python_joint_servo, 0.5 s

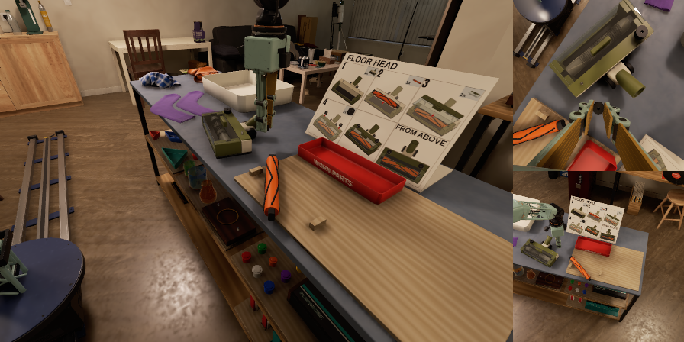R joints 23 59 71 0 51 39, 917 -378 87, -1 1 -100, 89 46 0, 25. Torso joints 143. Base. Camera 486 -966 391, 47 68 -56, 83 -56 1
arm.servo_j([0.404, 1.022, 1.243, 0.002, 0.886, 0.686])
arm.gripper.move(0.025)
torso.move(0.143)
base.move(0.000, 0.000, 0.000)

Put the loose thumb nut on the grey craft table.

arm.servo_j([0.404, 1.071, 1.238, 0.007, 0.830, 1.021])
arm.gripper.move(0.016)
